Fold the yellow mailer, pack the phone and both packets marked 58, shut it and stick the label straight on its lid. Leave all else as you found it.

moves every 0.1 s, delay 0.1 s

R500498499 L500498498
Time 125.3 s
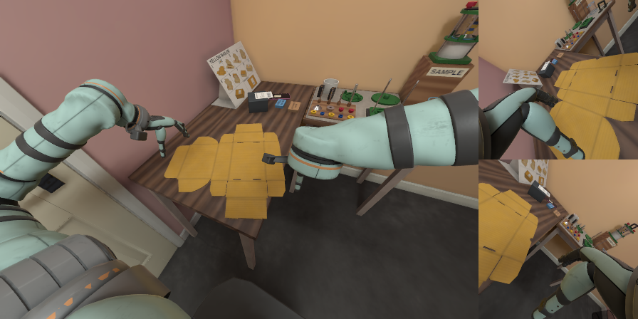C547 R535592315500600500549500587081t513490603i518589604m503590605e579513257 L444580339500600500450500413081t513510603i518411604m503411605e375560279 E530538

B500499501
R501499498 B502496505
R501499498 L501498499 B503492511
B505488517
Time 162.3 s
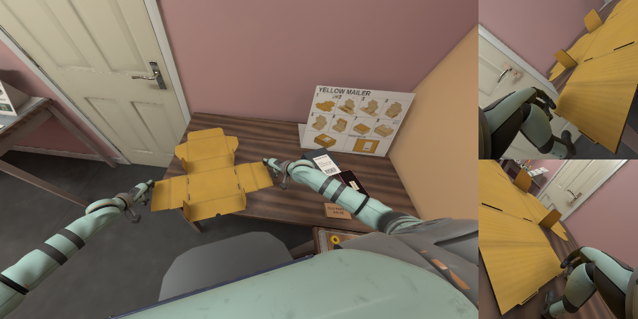C555 R537666349485597519440476576029t513511590i513568591m505536563e604610269 L407666318505597524480525405029t513490591i513432591m505463563e381599222 E486552

L501498500
L501498501
hold
hold
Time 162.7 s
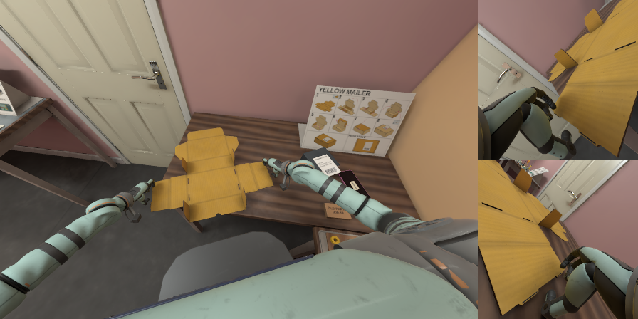C555 R537666349485597519440475576029t513511590i513568591m505536563e604610269 L407666319505597524480525405029t513490591i513432591m505463563e381599223 E486552

Rt500498500
hold
Le503504497
R501501499 Le509512492
Le515519489
Le521523487
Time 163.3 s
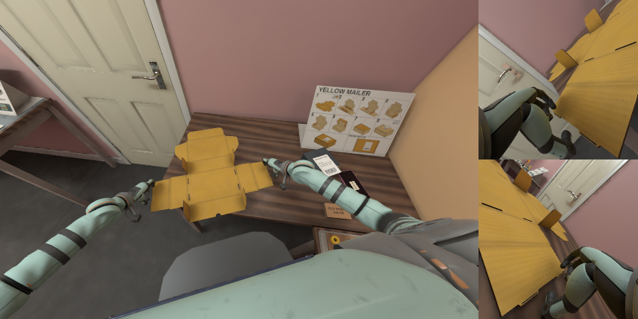C555 R537666349485597519440475576029t513511591i513568591m505536563e604610269 L407666319505597524480525405029t513490591i513432591m505463563e385604220 E486552

Le526526488
Rt501497500 Le529526490
Le522519493
hold
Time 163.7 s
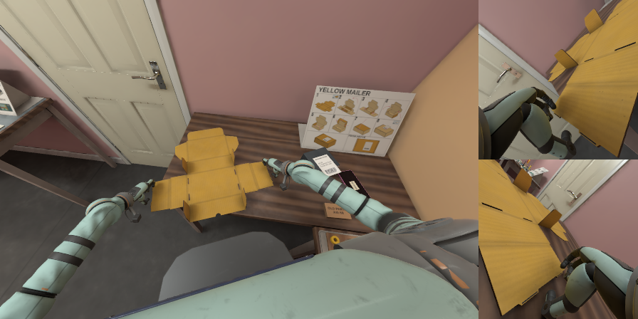C555 R537666349485597519440475576029t513511591i513568591m505536563e604610269 L407666319506597524480525405029t513490591i513432591m505463563e395613216 E486552

hold
R497501499 L503498500500499500500
R494501498 L506498501
R490501497 L509498502500499501500
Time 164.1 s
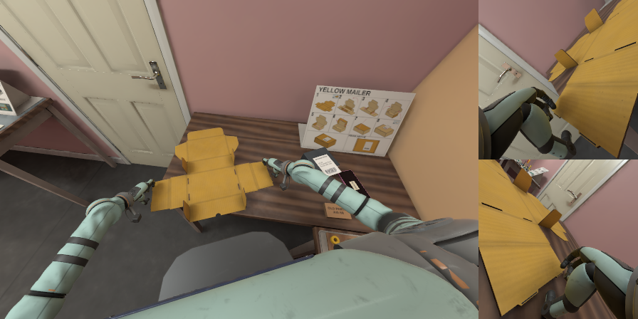C555 R536665349485597519440476576030t511510591i513568591m505536563e603610269 L408666319505597524480525405029t513490591i513432591m505463563e397614216 E486552

R488500496 L511497502
R492497497t503499500 L508495502
R497493499t505499500 L507492502
R502489502t507500500 L512489504500500499500t504499500
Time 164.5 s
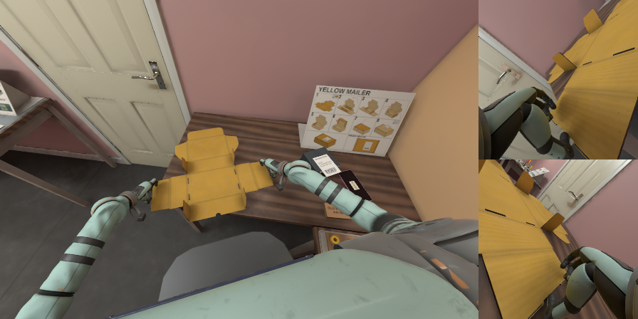C555 R533665348485597519440476576032t509508591i513568591m505536563e602611268 L411665320504597524480524405030t509490591i513432591m505463563e399616216 E486552

R506486505t508501500 L517487506t505499500
R508483506 L522485508t507499500
R506482505t510502499 L524483509t509499500
R498482502t510503499 L521483507
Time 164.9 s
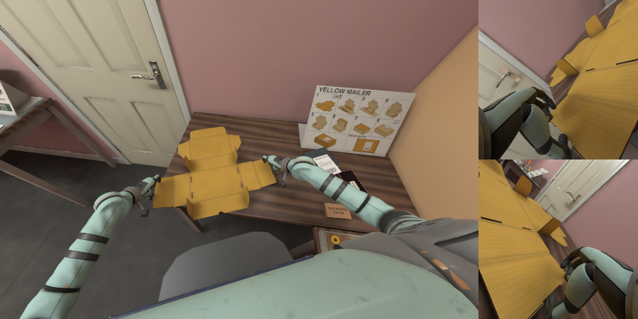C555 R537659350485597519440476576032t509508591i513568591m505536563e606607271 L417659323504597524480524405030t507490591i513432591m505463563e402618219 E486552

R491483498t511503499 L516484505t510498500
R487486497 L514487503t512498499
R487489497 L513490503t513498499
R490494498t510501499 L509495502t513499499
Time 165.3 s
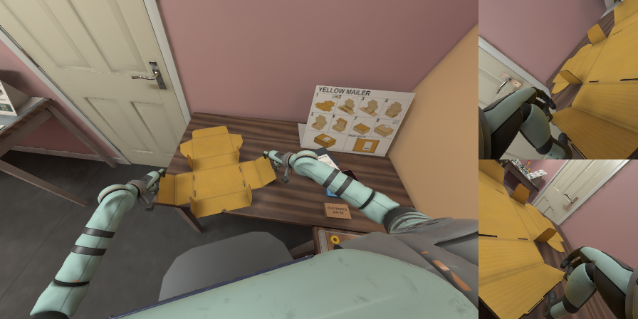C555 R535653350485597520440475576029t512511590i513568591m505536563e605607272 L423652325504597524480524405028t509488590i513432591m505463563e404619221 E486552

hold
Rt504499500 Lt506501500
Rt495499500 Lt497502500
Rt493498500 Lt494502501
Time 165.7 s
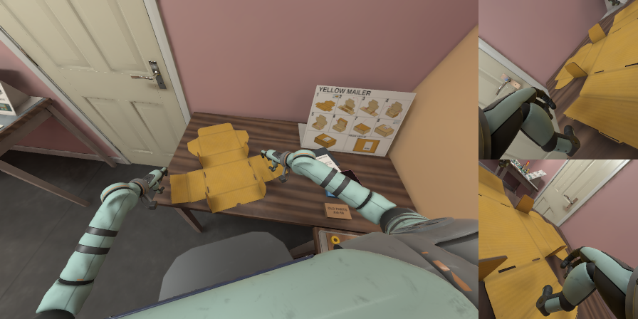C555 R533652349485597519440475576028t520512590i513568591m505536563e605608271 L425652324505597524481524405027t521488590i513432591m505463563e405620220 E486552

Lt493502501
Lt495501500
R499499499 L500499498
Rt499500500
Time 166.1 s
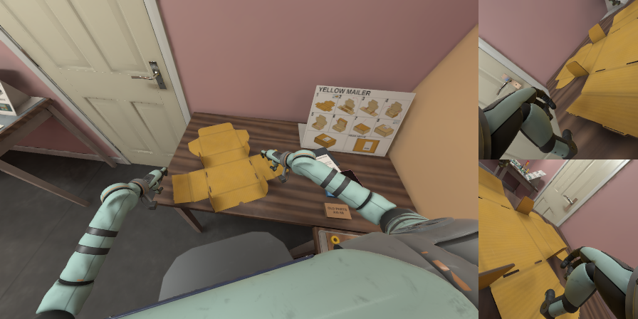C555 R533652350485597520440475576029t514511590i513568591m505536563e604608271 L425652325505597524481524405029t514490591i513432591m505463563e405620220 E486552

Lt499500500
hold
hold
R501486498t501506500i501495500 L520496504498507501500t501505504i500494505
R500474496500499500500t501511500i501489500e507493502 L540494509496515503500t500509509i500489511
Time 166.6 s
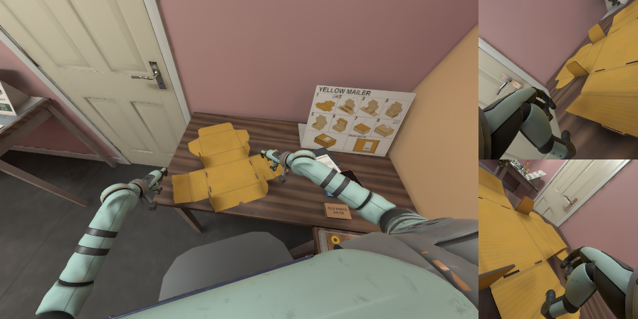C555 R533651349485597519440475576029t513511590i513568591m505536563e605607271 L426652324505597523479524405029t513489591i513432591m505463563e405620222 E486552

R499475494500493499500t501511500i501488500e510487507 L547494510495519504500t500513513i500484513
R497482493501488498500t500502499i500497499m500500499e513481512 L547496509494522504500t498516509i500485507
R494487489501485498500t500495500i500499500m499500500e513479513 L546497508493523504500t500513504
R492490486501485498500t500499500i500498500m499500500e511481512 L544499508493523504500e508491541
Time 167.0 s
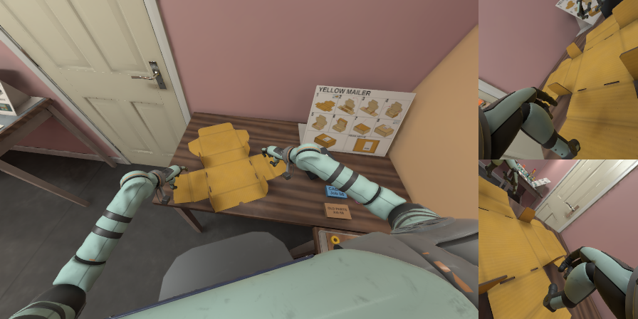C555 R532642347484597519431476568015t514520590i514559591m505536562e610600275 L446651329504599514451514414054t513505604i513413604m505463563e405617238 E486552

R490493484501485498500i500499500m500500501e508484510 L544500508493523504500t500503500i500498500e513490542
R490496483501485498500t500506499i501493498m501500498 L544500508494523504500t500501500e517489542
R490499483501485498500t500501500i500498500m501500500 L544501508494521503500
R489500483501485498500t500502500i500500501 L545503510495517502500
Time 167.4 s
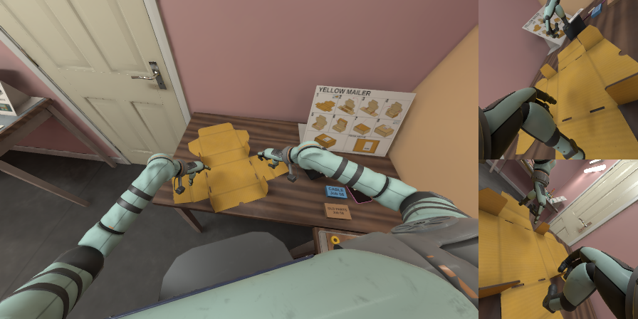C555 R528641340484597517416478550013t514520590i515556590m505536562e613594279 L466652332500600503424502435061t513510603i513410604m505463563e413613256 E486552

R490501483501485498500t501506499i501496499m500500499 L547507514497510501500
R490501482501484498500t501501500i500501500m500500501 L547512516e536492527
R490500482501484498500t500501499i500498499m499500500 L535519512e527493519
R490500482501485498500t500499500i499502501m500500501 L520525507e520497510
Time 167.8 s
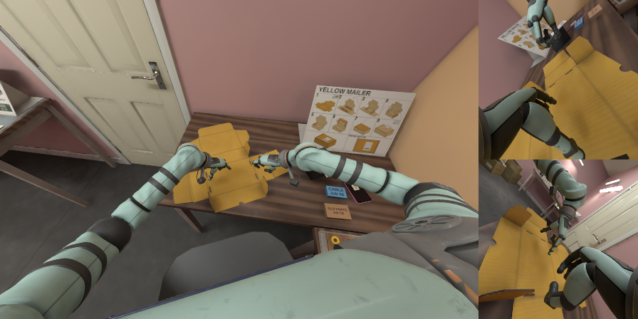C555 R523642332483597515406480528009t514524590i515554590m506536562e613591282 L485657338498600498416498446061t513510603i513411604m505463563e426609268 E486552

R489501482501485498500t500500501 L508521502
R490501482501485498500t500500501 L499513499501500500500
R490500482501485498500 L491505496501501500500
R491500482501485498500 L484504493500502501500
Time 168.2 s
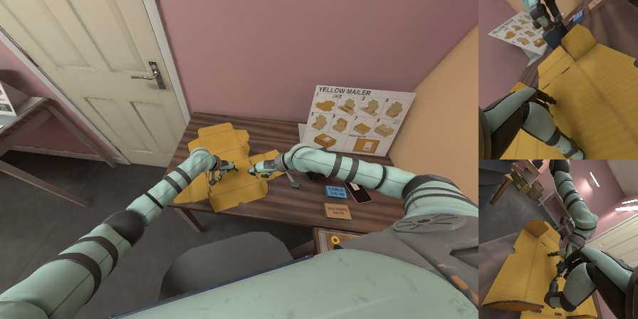C555 R519643325483598513402482506010t514523591i514555591m506536562e611589286 L489664340499600499416499446061t513510603i513409603m505463563e429609269 E486552

R491501483501485498500 L474504490500503501500i500503501
R490501483501486498500 L468504488500504500500
R488501481501489498500 L471506489500504500500t499502500i501504502
R488501480500493499500 L478509491i501505502
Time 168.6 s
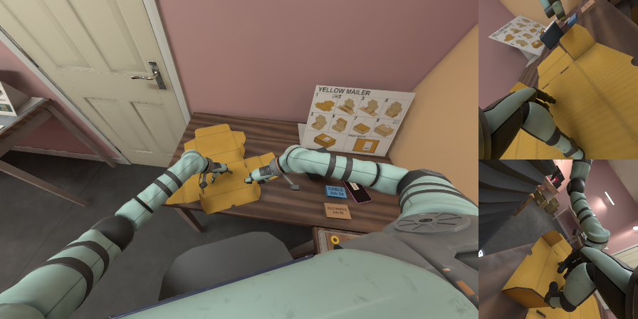C555 R515644318483598511402485484010t514523591i514555591m506536562e609590289 L479664336499600500413499450061t513510604i512408603m505463563e420610265 E486552

R492500487 L486509493499501500500
Li501506502
hold
Lt501501500
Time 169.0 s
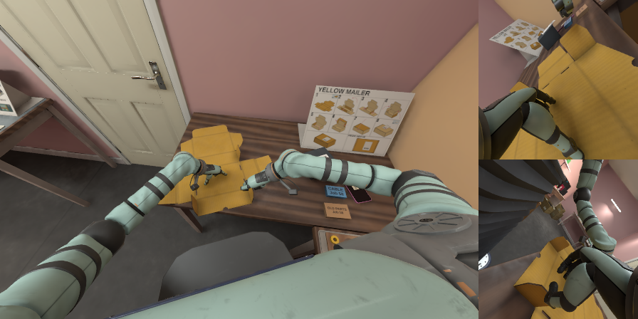C555 R513644314483598511403486480010t514523591i514555591m506536562e608591290 L475664336499600500412499452062t512511603i512410603m505463563e418610264 E486552

R499499500 Li502505502
hold
R498499501
R498500501 Li502505502
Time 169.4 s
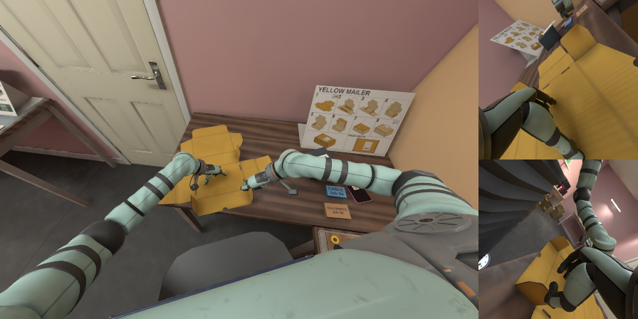C555 R513644314483598511403486481010t514523591i514555591m506536562e608591290 L475664335500600500412500452062t512512603i512411604m505463563e418610264 E486552

Lt502499500
hold
Lt502498501
Lt503498501
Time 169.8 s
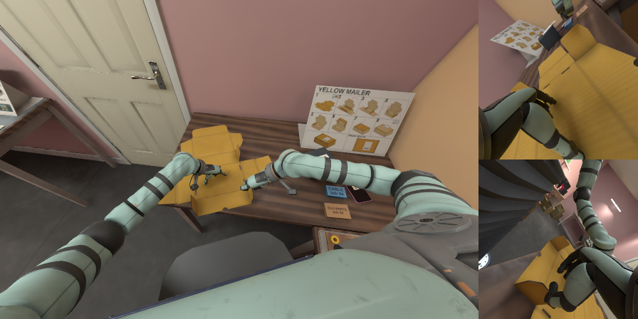C555 R512645314483598511403486481010t514523591i514555591m506536562e608591290 L475664335500600500412500452063t512512602i513410604m505463563e418610264 E486552

R500503501
R501511501500499499500 Lt502498501i502506502
R501517501t500502500 Lt502497501
R502518501t501504499i501496499m500500499
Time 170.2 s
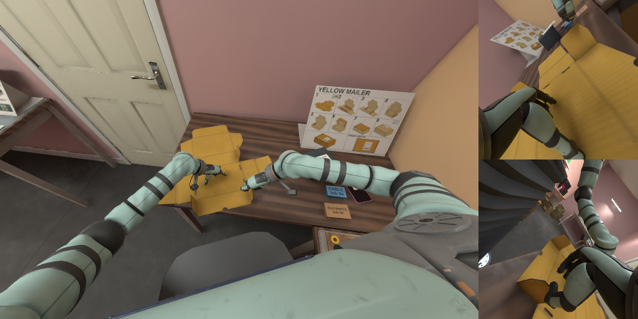C555 R513648314484598510403486480010t514523591i514555591m506536562e607593289 L475664335500600500412500452062t513512603i513411604m505463563e418610264 E486552

R502513501501500500500t500502500i500498500m499500500
R500506500t500503499i500497499
Rt501507497i501494497m500500498 Lt502496501
Rt500501500i500500501m500500501 Li501506502
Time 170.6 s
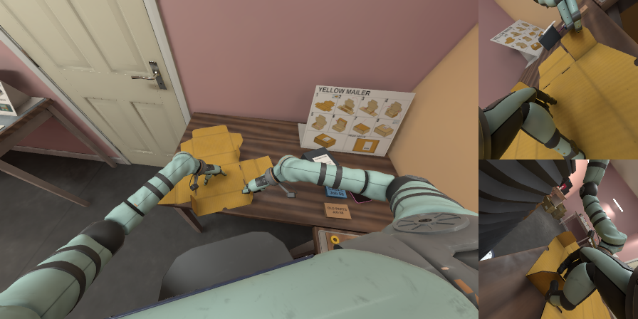C555 R514653314484598511403486480006t515526590i515553591m505536562e606595288 L475664335500600500412500452062t513512603i513411604m505463563e418610264 E486552

R499498500t500501499i500497499m501500500
Rt500497502i500501502m500500502
Rt500502501i500496501 Lt502495502
Rt500503501
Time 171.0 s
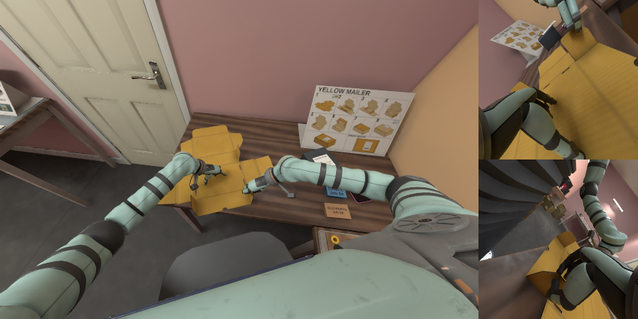C555 R514653314484598511403486480003t515528590i515550591m505536562e606595288 L475664335500600500412500452062t513512603i513411604m505463563e418610264 E486552

Rt500505500i500496500
Rt500504500i501495500 Lt502494502
Rt500503500i501495500
Rt500503500i501495500 Li501506501
